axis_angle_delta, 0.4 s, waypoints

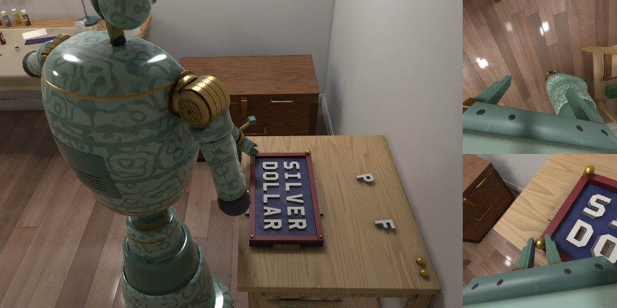R 397 -164 53, 59 -16 -79, -26 -97 0, 21. L 349 383 73, 0 0 -100, 0 -100 0, 110. Base. Camera -613 -767 1055, 62 43 -65, 53 -84 -5

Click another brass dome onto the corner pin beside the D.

right position: 0.2 0.0 -0.8; rotation: -0.68 0.71 -0.18 0.1; gripper: 0.0
left position: 0.0 0.0 0.0
base: 0.0 0.0 0.0
